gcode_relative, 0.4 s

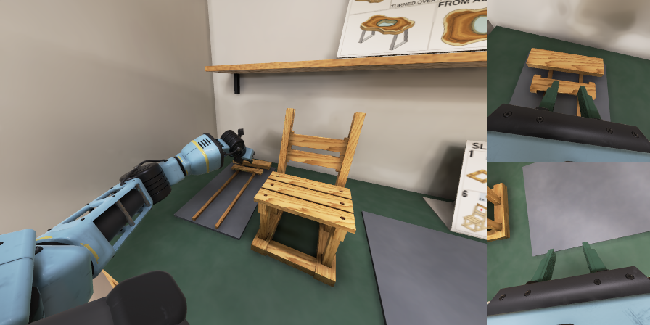R 456 -214 150, 55 16 -82, 27 -96 -1, 52. L 742 547 93, 69 26 -68, 30 -95 -6, 37. Base. Head 43 26. Camera 202 63 434, 66 61 -44, 68 -73 0

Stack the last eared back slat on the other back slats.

T2 G91 G1 X20.3 Y24.3 Z-19.8 A-4.0 B1.3 C3.1 S36.9
